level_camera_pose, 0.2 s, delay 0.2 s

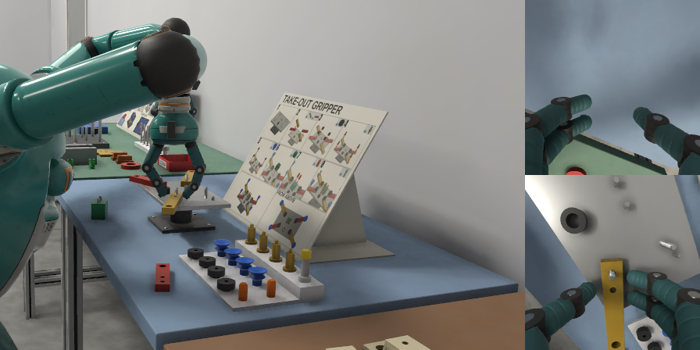R -153 274 1243, 4 100 -3, 100 -4 -1, 30, tips 0 -25 145, 12 22 146, -12 22 146. L -215 212 1665, 0 100 0, -67 0 -75, 41, tips 0 30 145, 12 -29 146, -12 -29 146. Base. Camera 1217, 1 19 98, 100 -5 0
R462569561504600497600496499030t500500500i500500500m500500500 L446553666500600500433500425041t500500500i500500500m500500500 B500500500

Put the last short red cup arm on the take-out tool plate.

R469563549503600498600497500041t500495501i500506500m500506500 Lm500501500
